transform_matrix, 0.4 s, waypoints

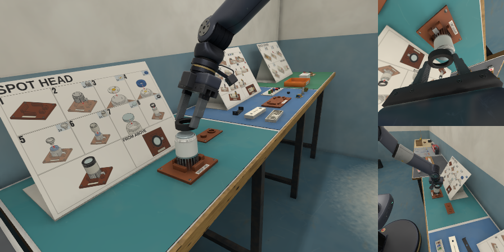R 564 183 126, 12 45 -89, -97 24 -1, 58. Base. Camera 188 565 308, 65 -67 -35, -74 -67 -8
matrix: -0.209 -0.970 0.122 0.564 -0.861 0.242 0.448 0.183 -0.464 -0.011 -0.886 0.126; gripper: 0.058
base: 0.000 0.000 0.000

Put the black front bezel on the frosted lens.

matrix: -0.152 -0.984 0.089 0.555 -0.873 0.176 0.455 0.199 -0.464 -0.008 -0.886 0.122; gripper: 0.049
